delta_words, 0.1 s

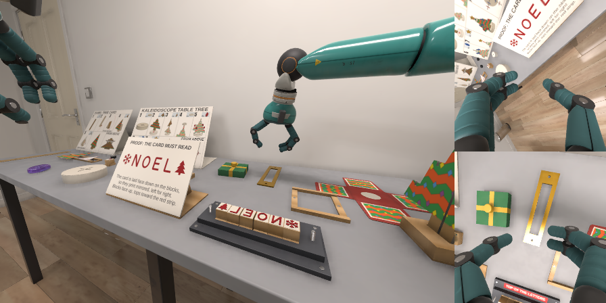R 142 91 487, -8 94 33, 98 13 -14, 52, tips 0 -36 134, 12 33 133, -12 33 133. L -300 -26 239, -9 84 54, 30 54 -79, 40, tips 0 29 146, 12 -28 147, -12 -28 146. Base. Camera 205, 0 21 98, 100 0 0

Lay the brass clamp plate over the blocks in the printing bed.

R right 11 down 28 away 26 tipnear 9 cw 8 close 1t500500502i500499499m500499499 L right 0 open 1t500500499i500500500m500499500 B500500500
